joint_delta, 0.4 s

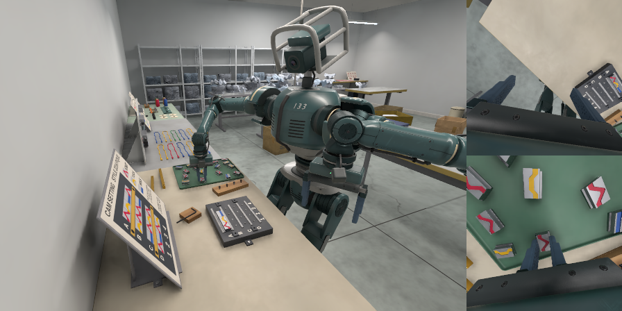R joints 74 76 -102 119 -108 68 157, 343 -333 23, 0 1 -100, -94 33 0, 21. L joints 136 90 -122 133 -80 100 -113, 297 349 232, 0 0 -100, 39 -92 0, 110. Torso joints 421. Base. Camera 752 634 574, -49 -79 -38, -85 53 0

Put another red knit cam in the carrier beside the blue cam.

R532517531530537553473491 B500500500
